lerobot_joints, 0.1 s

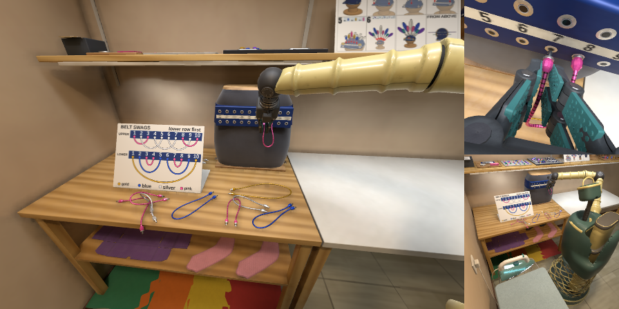R joints 148 42 48 108 -87 -69 73, 784 -258 1070, 58 -17 -80, -29 -96 0, 12. Torso joints 413. Head -9 28. Camera 140 -15 1290, 87 -14 -47, -16 -99 0
{"j1.pos": 147.9, "j2.pos": 42.3, "j3.pos": 48.4, "j4.pos": 107.7, "j5.pos": -87.1, "j6.pos": -69.0, "j7.pos": 72.9, "grip.pos": 11, "t1.pos": 413.3, "pan.pos": -9.0, "tilt.pos": 28.0}

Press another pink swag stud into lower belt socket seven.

{"j1.pos": 147.9, "j2.pos": 42.4, "j3.pos": 48.4, "j4.pos": 107.8, "j5.pos": -87.1, "j6.pos": -69.0, "j7.pos": 73.0, "grip.pos": 0, "t1.pos": 413.3, "pan.pos": -8.9, "tilt.pos": 28.1}
